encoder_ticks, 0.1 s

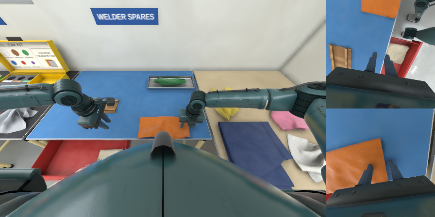R joints 76 38 -105 106 72 -69 75, 399 -129 813, 1 4 -100, -4 -100 -4, 44. L joints 104 68 -122 130 80 -66 -28, 353 252 915, 9 -9 -99, -100 0 -9, 22. Torso joints 416. Base. Head 0 52. Camera 104 0 1337, 62 0 -78, 0 -100 0
2911,2476,856,3260,2868,1265,2906,44,3237,2825,663,3525,2957,1301,1727,22,416,0,0,2048,2048,2634

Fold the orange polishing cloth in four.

2906,2475,856,3256,2867,1273,2904,38,3237,2825,664,3523,2958,1301,1726,22,415,0,0,2048,2048,2634
